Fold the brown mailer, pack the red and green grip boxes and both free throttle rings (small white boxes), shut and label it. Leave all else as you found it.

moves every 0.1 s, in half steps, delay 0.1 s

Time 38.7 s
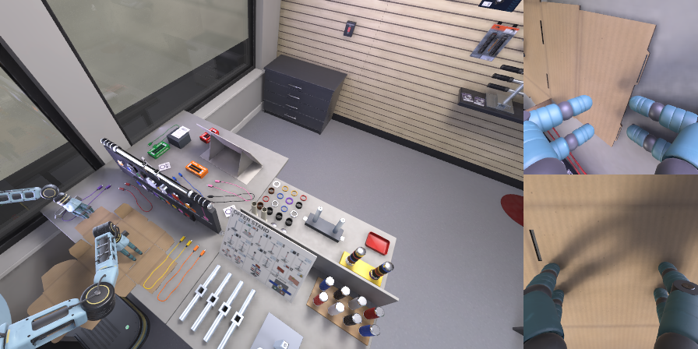C551 R337785349500600501415499553112t519432630i519565631m481565631r481430630e369716281 L268786396553583482421556526036t519526610i519474611m481474611r481526610e184708364

Ri500496502r500507503 L514500493
Rt500506503r500508503
L512502492
Rt500507503i500497502m500499500r500509503 L512498492
Rr500509503 L512492492
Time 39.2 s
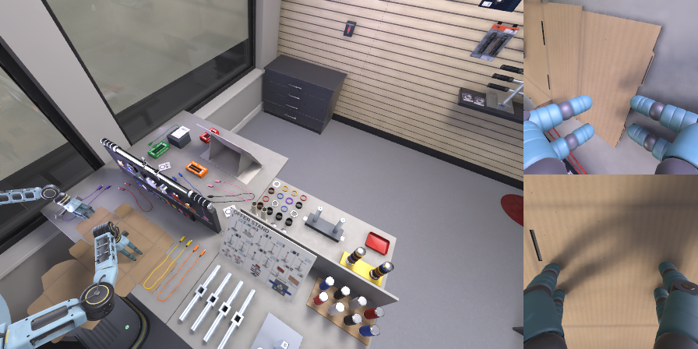C551 R337785349500600501415499553112t518432631i519565631m481565632r481431630e369716281 L269786396552583482421555527037t519527611i519474611m481474611r481527611e185708365

Ri500497501r500509503 L514480491
Rt501508502r500509503 L517470489
Rr500509503 L519462488t500498498e495482503
L524458485t500497497
Rt500508503r500510503 L531456480t500496497
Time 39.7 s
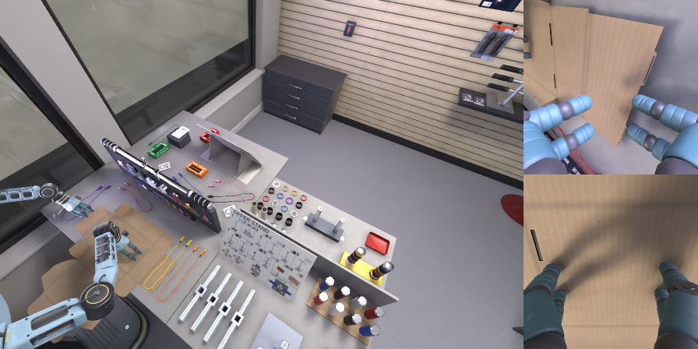C551 R337785349500600501415500553112t519433630i519566631m481566631r481433630e369716281 L270782395552583482421555528039t519529613i519474611m481474611r481527611e184706365

L536454477t500497497
L542458474t500498498
L540464476
R498522498r500510503 L516482491
Rm500499501r500510504 L486502509t500502503
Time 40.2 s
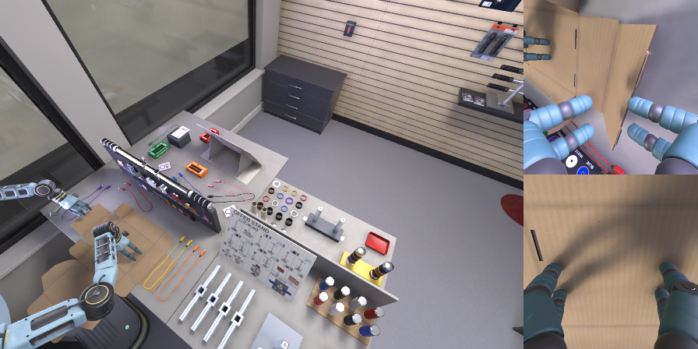C551 R338785349500600501415500553112t519434631i519566631m481566631r481434631e369716281 L274772392552584482421555528034t519524608i519474611m481474611r481527611e184703365

Rt500508503 L464534523t500503503
Rm500498501r500509504 L457558528t500502503
L464570523t500501501
Rm500497501 L479572514
Rt500507503 L511552494
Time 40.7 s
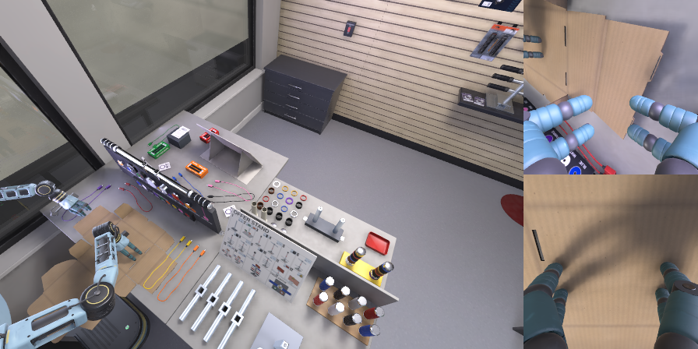C551 R338785349501600500415500553112t519435631i519567631m481567631r481434631e369716281 L269778395553583482422556527037t519526611i519474611m481474611r481527611e183705364

Ri500495502 L542528474500500500500
Rt500507503r500509503 L566506459500504500500e530508514
L580492450500508498500
L583476448500512498500
Rt500506502i500499501r500508502 L576460451500514500500
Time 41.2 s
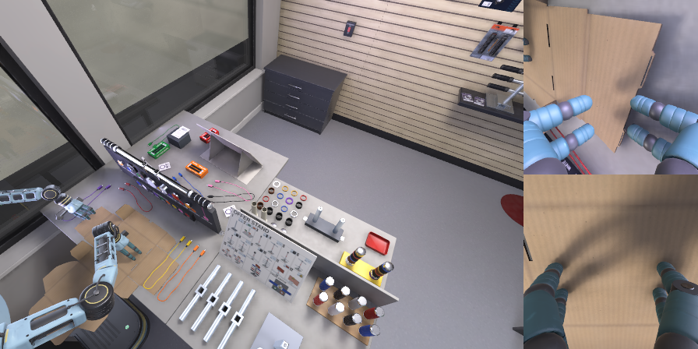C551 R337784349500600501415500553112t519434632i519563632m481563632r481435632e369716281 L274784393552583481422556528037t519527611i519474611m481474611r481527611e187707366

Ri500500501m500502499 L564440456500514500500t500499499
Ri500502500m500503499 L559426462500512500500
Ri500503500 L564418456501510504500
Ri500503499m500503499r500507502 L564412458504510509500
Rt501506501m500503499r500506502 L576418451507512516500e561474529
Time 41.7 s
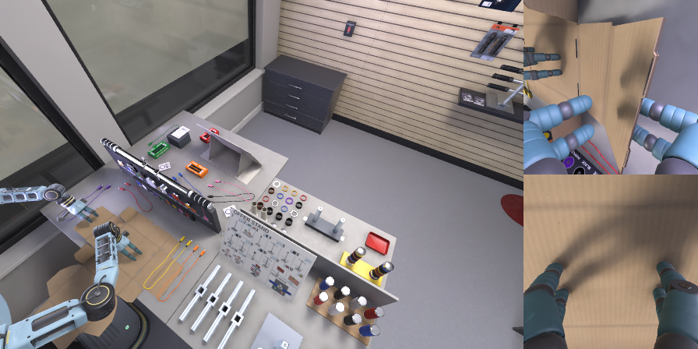C551 R338784349500600500415500553112t518435632i519563632m481564632r481436632e369716281 L287772384549584476425555536036t519526611i519474611m481474611r481527611e192706369

Ri500503499 L585432445510512521500e585476532
Rt500505501i500503499m500503499r500505502 L597450439513512523500e606480531
L599468437513510523500e619482525
Rt500504502i500503499r500504502 L594484440512508521500t500500501
Ri500504498 L581490448511506517500
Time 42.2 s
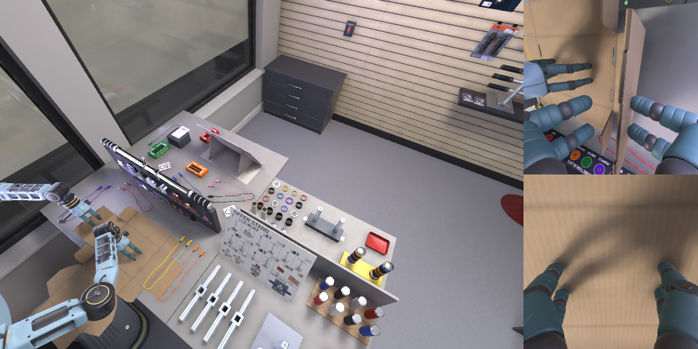C551 R338785349500600500415500553112t519436631i519564632m481566631r481436632e369716281 L303759373536591479421541546036t519526610i519474611m481474611r481527611e208701375

Rt500503502r500504502 L552474466508504512500
Ri500505498m500502499r500503501 L524452485
L494432501503500503500
Ri500505498 L473422511502500502500
Ri500505498r500503501 L455430517
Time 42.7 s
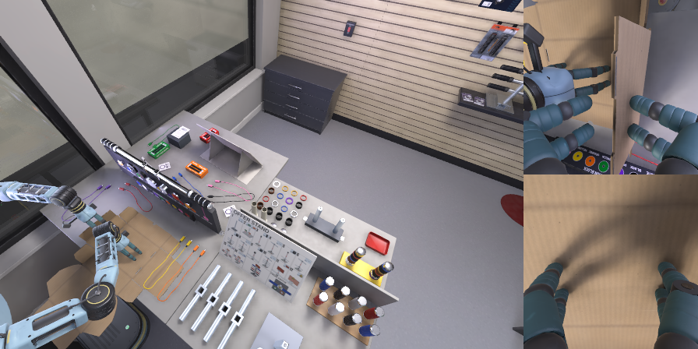C551 R338785349500600500415500553112t519435632i519565631m481567631r481435632e369716281 L313753366527595483420532550037t519527611i519474611m481474611r481527611e221698376

Rt500503501 L451446520t500500499
Rr500502501 L460466516
hold
Rt500503500
Rm500500501r500502501
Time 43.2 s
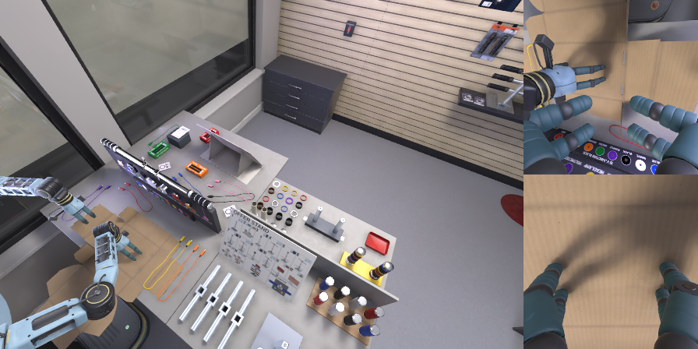C551 R338785349501600500415501553112t519434631i519566631m481567631r481435631e369716281 L305742369527595484419531550036t519526611i519474611m481474611r481527611e214694376

Ri500504499
Rt500503501
Rr500502501
Rm500499500r500501501 L500502502
L497502503
hold
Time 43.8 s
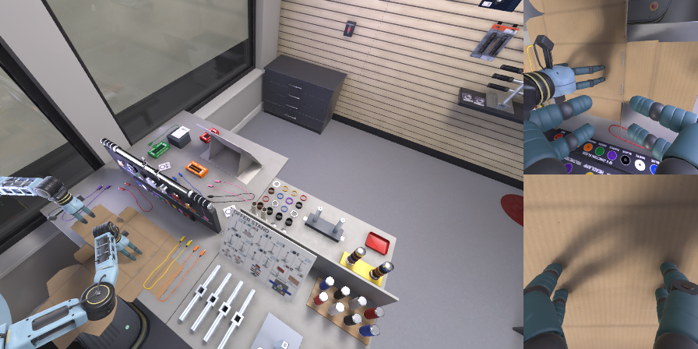C551 R338785349501600501415500553112t519434631i519567631m481567631r481435631e369716281 L305742369526595483419531550036t519526611i519474611m481474611r481527611e214694376

Rt500502502i500502499
Rm500499500 L500502502
hold
Ri500502499m500499500r500501500
hold
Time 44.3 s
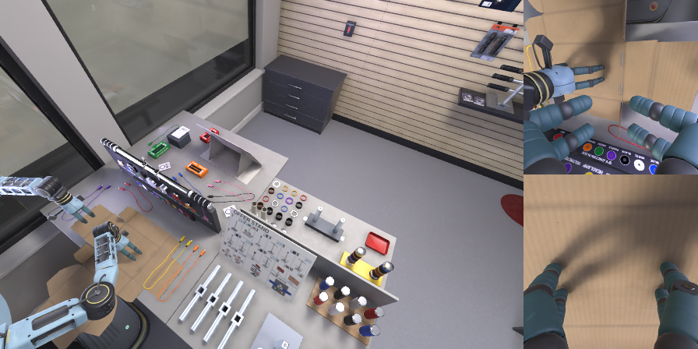C551 R337785349501600501415500553112t519433631i519567631m481566631r481434632e369716281 L304742370526595483419531550036t519526611i519474611m481474611r481527611e214694376

R489522502 L495500503502500500500t500511509i500488510m500488510r500512510
R470522514t500504501 L485502511503500505500t500519519i500478520m500478520r500522520
R451522526 L469502522505500507500t500534518i500466518m500466518r500534518e486490499
R435522537i500502500 L454502535508500512500t500527512i500473512m500473512e474484498
R428520542i500501500r500503501 L442502543509500514500i500483504m500483504r500516504
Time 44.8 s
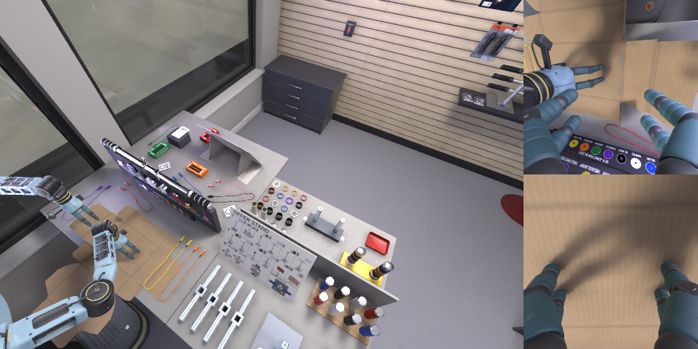C551 R333785352500600500415500553112t519432630i519568630m481566631r481433630e367716284 L302742372524596485419528551089t519553630i519448630m481448630r481552630e213693376

R424520541t500506502 L437502546509500516500t500508500i500490500m500490500r500509500
R423520543498502500500r500504502 L435502545509500516500r500505500
R423520543i500499501 L433504547511500517500
R423518543t500506503i500498501r500505502 L433504547511502517500
R423518543t500506503m500499501 L435504547511502517500
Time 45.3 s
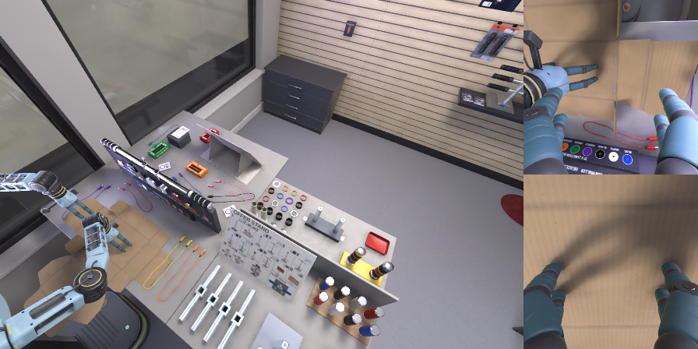C551 R319785361500600500416500554112t519433630i519569630m481566630r481432630e356717294 L289743381514599492416516552112t519566631i519434631m481434631r481566631e206691376

R423518543t500507503i500497501r500506502 L435502547511500517500
R423518543i500497501 L435502545511500517500
R424518541500502500500i500496501m500499501 L440502540509500514500
R428518540r500507502 L450504534507500514500
R440518532r500507503 L464502525
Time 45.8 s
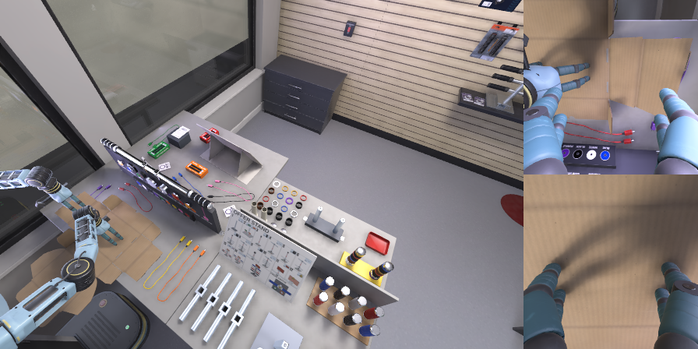C551 R305785370500600500416500554112t518433631i519568630m481566631r481432630e341717302 L276743390504600499416504553112t519566631i519434631m481434631r481566631e200690374

R459518520t500508502i500495501m500499501r500508503 L480502516503500507500
Ri500495502
Rr500508503
Rt501508503
Ri500494502m500498501
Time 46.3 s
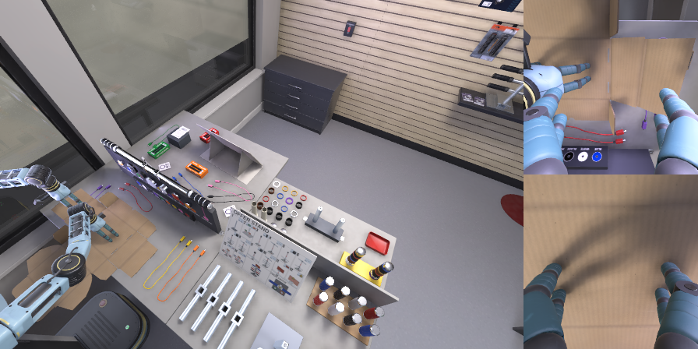C551 R299785373500600500416500554112t518434630i519568630m481567631r481433630e332716306 L272743393500600500416500553112t519566631i519434631m481434631r481566631e198690374

R497516497t500510502i500490502m500494501r500511502
R498506498t500514501i500485501m500487500r500515501
R503494497m500488500r500514501
R509474494t500513501i500486501m500487501r500513501e522486501
R516456491t500513500i500487500m500487500r500513500 Le500492502
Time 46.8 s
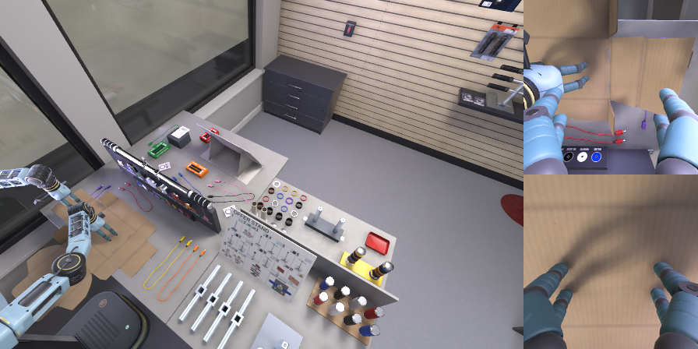C551 R299784373500600500416500554097t519444631i519557631m481559631r481443631e332716306 L272744393500600500415500553112t519566631i519434631m481434631r481566631e198690374

R531444490503500503500t500511498i500488498m500488500r500512499
R543446491507502508500t500511492i500488492m500489496r500511494
R557456494508502512500t500515485i500485486m500488489r500513487
R566470498509504514500t500515483i500484483m500484483r500516482
R571478501509504514500t500512487i500487486m500485484r500514485
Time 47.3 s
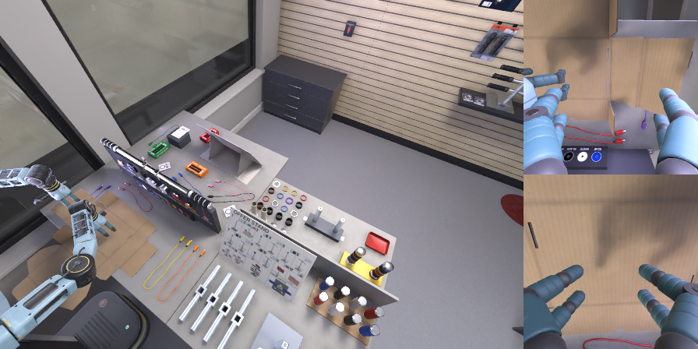C551 R306775372496600503417495555056t519465621i519537622m481540626r481462624e343713304 L272744393500600500415500553112t519566631i519434631m481434631r481566631e198689374

R576482500509504514500t500504494i500495494m500489488r500509490 L501500496
R576484498509504514500t500502498i500497496m500496495 L508504491
R574484497511504515500i500500499m500501500r500500499 L519510486
R576484498511504515500t500506497i500491496m500492497r500508497 L535518479
R576484500511504515500t500501499i500499499m500499498r500500499e544496464 L547524473
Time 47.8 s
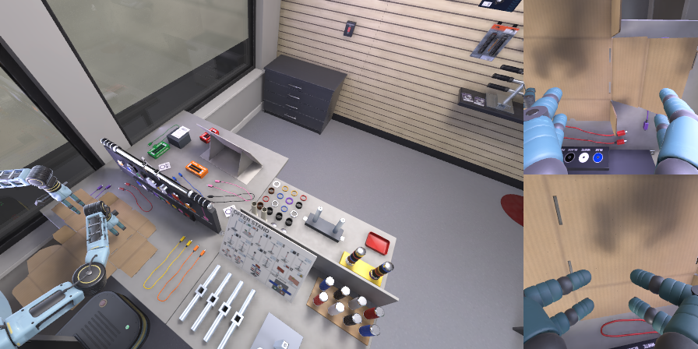C551 R321771373486599510419483557038t519473612i519527612m481528613r481473611e355714297 L274745392500600500416500554112t519566631i519434631m481434631r481566631e199689374

R576486500511504515500t500504498i500494497m500493497r500507497 L553530470
R574486499511506515500t500497501i500503501m500502500r500497501 L553536470
R574490497511506515500t500498501 L551544472500502498500
R574494497513506517500i500503501r500496501 L546550475
R576502498515506517500i500502500 L539558480
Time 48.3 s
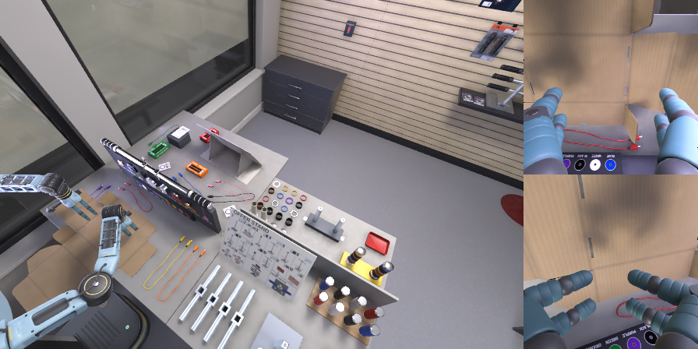C551 R336769374477595518424470557035t519474611i519525611m481525611r481475611e364714289 L284752387500600500416500554112t519566631i519434631m481434631r481566631e208691376

R576510498514508519500 L534562485
R574516497516508520500 L527566487
R574522497516508520500 L522568490
R570524497519508518500 L521568490
R566526496517510518500 L521564490
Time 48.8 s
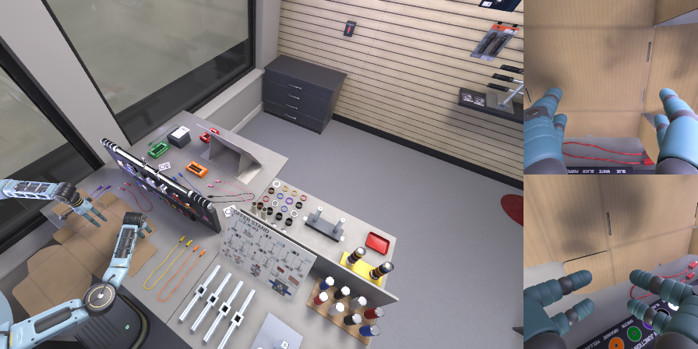C551 R351771374465589529432454557037t519474611i519527611m481526611r481474611e368717281 L290765384500600500416500554112t519566631i519434631m481434631r481566631e215697376

R554522495515508515500 L516554493
R544518497512506513500 L512544492
R525512497 L507526495
R513506499
R502500498502502500500
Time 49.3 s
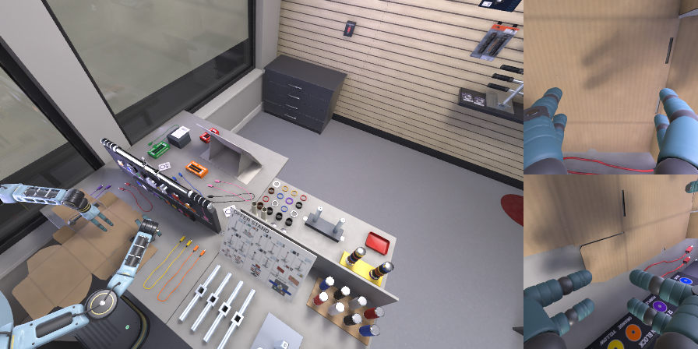C551 R360775374458582538439443555037t519474611i519527611m481526611r481474611e369720277 L293774383500600500416500554112t519566631i519434631m481434631r481566631e219702375

hold
L498500500
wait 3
L498498498
L499496496
hold
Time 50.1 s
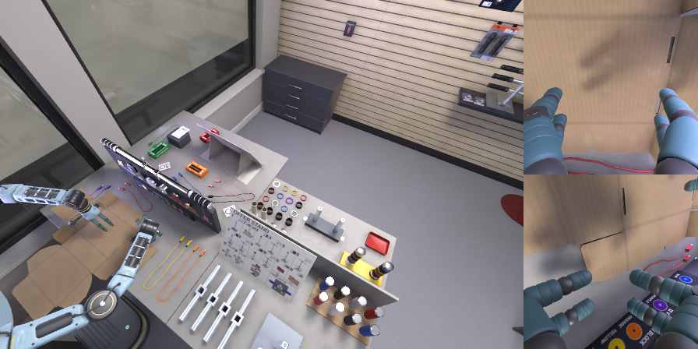C551 R360775374459582539439443556037t519474611i519527611m481526611r481474611e369720277 L293775383500600500416500554112t519566631i519434631m481434631r481566631e219702375

L498498498
hold
hold
L498528500
R498504498 L500556500e517518496
R496524499500500502500 L500566498
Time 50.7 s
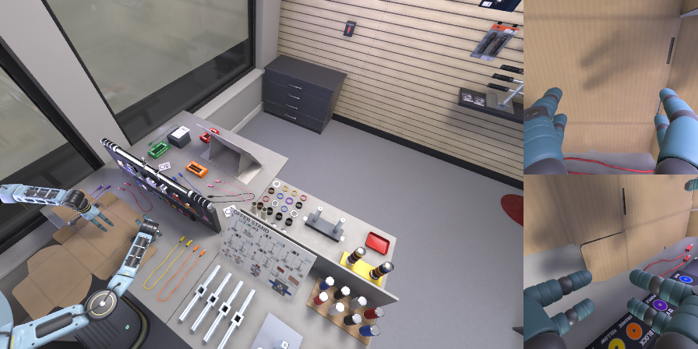C551 R360775374459582539439443556037t519474611i519527611m481526611r481474611e369720277 L293775383500600500416500554112t519566631i519434631m481434631r481566631e219702375

R495546503 L500556498
R493560503 L500542498
R493560503 L498534500
R489542502 L497524497
R489522506
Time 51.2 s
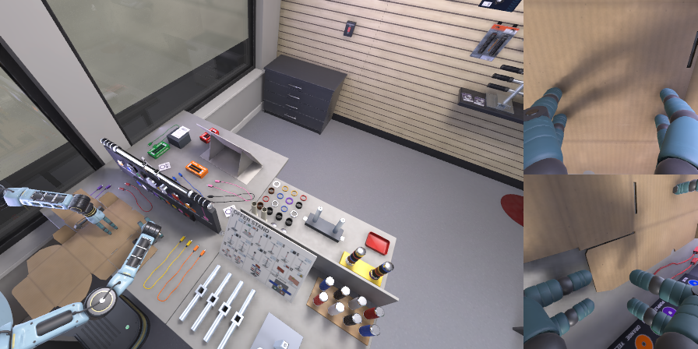C551 R360783374457582539440442556037t519474611i519527611m481526611r481474611e366723280 L294785383500600500416500554112t519567631i519434631m481434631r481567631e221706374

R488510508 Li500500501m500500501
R488504510
R486502509 Lt500498501i500501501r500498501
R488502510r500499501 L496522499500500502500
R488502510t500499501
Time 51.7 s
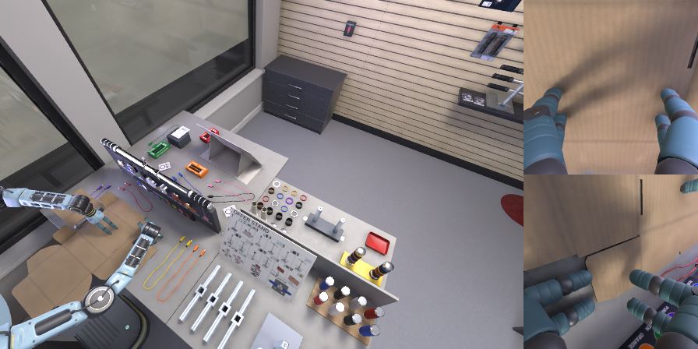C551 R358786375458582539440443556037t519474610i519527611m481526611r481474610e364723282 L294785383501600501416500554112t519567630i519434631m481434631r481567631e222706374

R488500510r500499501 L496522499
R488488510 Lr500497501
R486476509r500499501 Lt500497501
R483462513e513486495 Lt500497502r500496501
R479450514 Lt500496502m500500499
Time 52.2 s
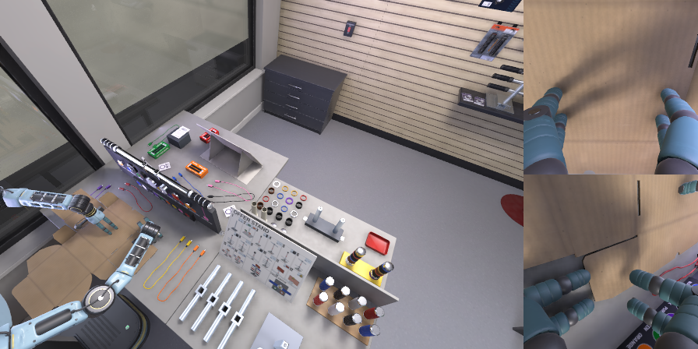C551 R358784375458582538439443556039t519472612i519527611m481526611r481473611e364723282 L294785383501600500416500554112t519567630i519434631m481434632r481567630e221706374

R469444520t500502498r500501500 Lr500496502
R462442525t500503497
R451442530 Lr500495502
R439450536502498498500r500500499 Lt499495502r500495502
R430466538509486486500
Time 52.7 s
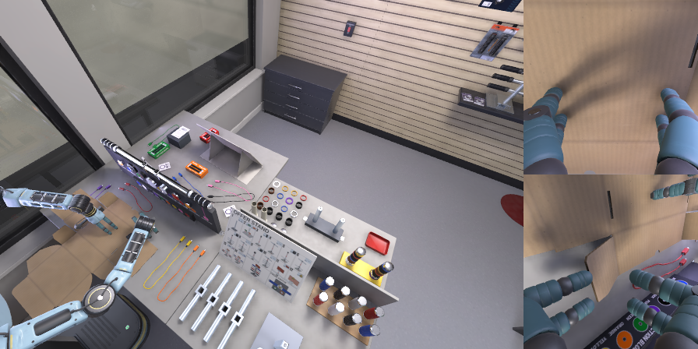C551 R354773378458582538439443556035t519475609i519527611m481526611r481473612e366719282 L294785383500600500416500554112t519567631i519434631m481434631r481568630e222706374

R422484539514474470500t500497503 Lr500495502
R415506543512472464500 Lt500495502m500500501r500495502
R412526547502480464500t500495504
R416550550491492463500t500492505 Lr500495502
R423568547485502464500t500488506 Li500501500r500495502
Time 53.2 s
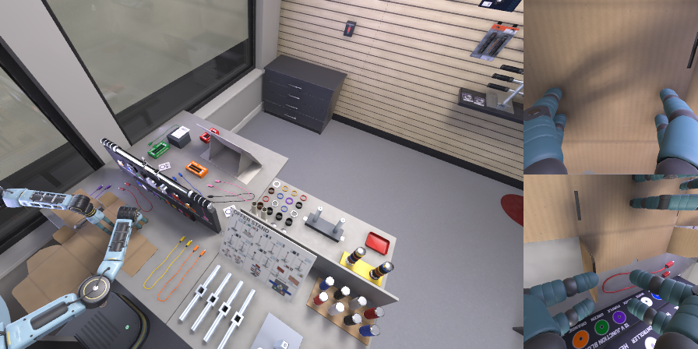C551 R340767386467587537423453543029t518482607i519527611m481526611r481474611e362715290 L294785383500600501416500554112t518567631i519433631m481433631r481566631e222706374

R438578540484506468500t500484507 Lt500495501
R447562536489506475500t500492502 Lm500502501
R457558528492504480500 Li500502501
R467550522495502487500t500497500 Lm500503501
R488510510499500494500t500498499
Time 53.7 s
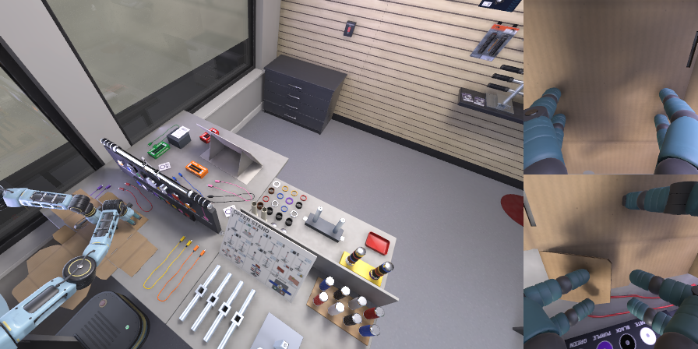C551 R327780393486595528417473548040t519471613i519527611m481526611r481474611e342714304 L293785384500600501416500554112t519566631i519433630m481432631r481566631e222706374

R509462496503500503500 Li500503501
R533420480508498510500t500498498e600490462
R548400465509498514500t500498499 Lt500496502i500503502m500504502
R552406439506500518500t500499499 Li500504502
R551422415500502520500t500500499
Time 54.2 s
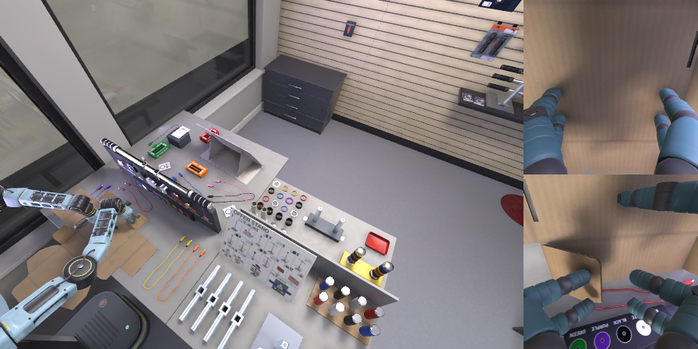C551 R329773392485594530417471548038t519473612i519527611m481526611r481474611e348712301 L294785384500600501416500554112t519566631i519433630m481433631r481566631e222706374

R546450391495506523500t500501499 Lt499496502
R539474375491508525500 Lm500504501
R527492365489508524500
R517504361491508523500e571516378 Lm500504501
R501514361493508521500
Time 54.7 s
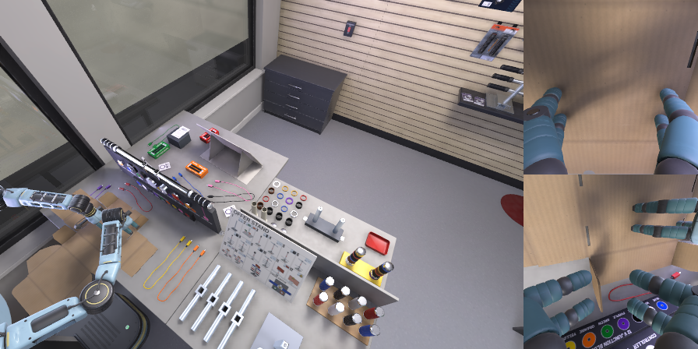C551 R337763372473592530424461551037t519474611i519527611m481526611r481474611e369714281 L294785383500600501416500554112t518567631i519434631m481434631r481567631e222706374

R488524363498508520500 Lr500494502
R473532366502508519500 Lt500495502
R465538368505508515500
R458540368507508514500 Li500504502m500504502
R458542372509508514500 Lt500494502
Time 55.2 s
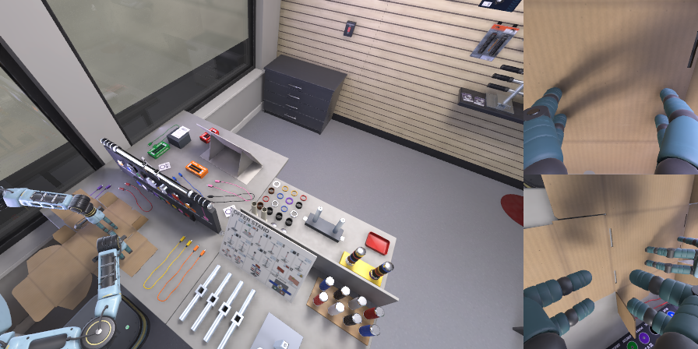C551 R335767345463587532433451556037t519474611i519527611m481526611r481474611e379717255 L294785383500600501416500554112t519567631i519434631m481434631r481567631e222706374

R459538383507506514500
R466532401506504511500 Lr500494503
R475520433504502509500
hold
Lt499494502r500493502
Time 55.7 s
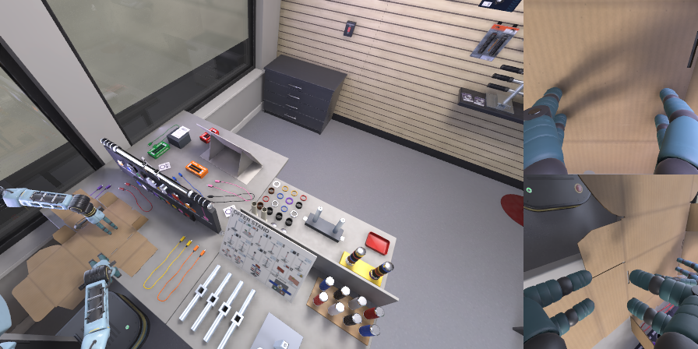C551 R328774323458582539439443555037t519474611i519527611m481526611r481474611e380714233 L294785383500600501416500554112t519566631i519434631m481434631r481567631e222706374

hold
R500502502498500500500
hold
hold
Lm500505502
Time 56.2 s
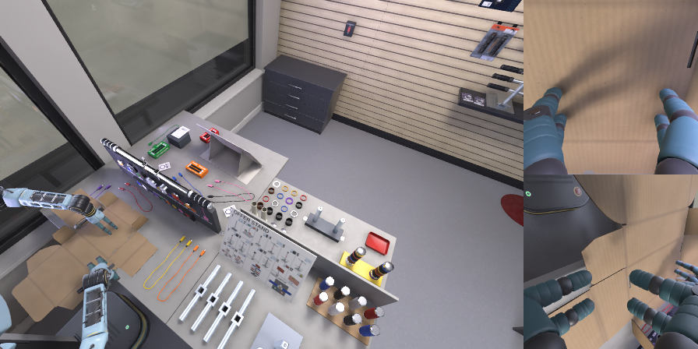C551 R327774321458582539440442555037t519474611i519527611m481526611r481474611e380714232 L294785383500600501416500554112t518566631i519434631m481433631r481566631e222706374

R499516504
R496540507
R496560509
R494566507
R494554507 Lr500493503
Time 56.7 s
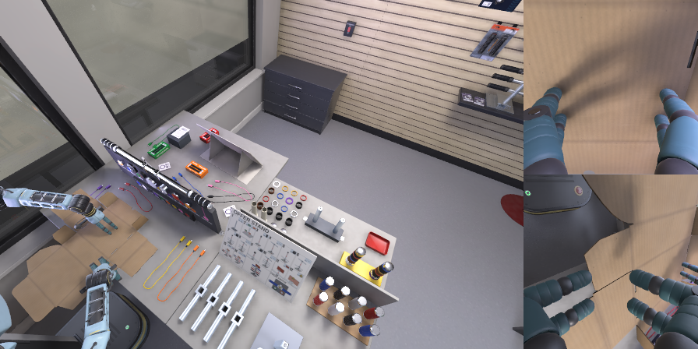C551 R326781322457582539440443556037t519474611i519527611m481526611r481474611e379716233 L294785383500600501416500554112t518566631i519434631m481434631r481566631e222706374

R492534507 Lt500494503
R490516508e499508512 Li500505501
R488506510
R488502510r500499501 Lt500494502
R486502509r500498502 Lm500505501
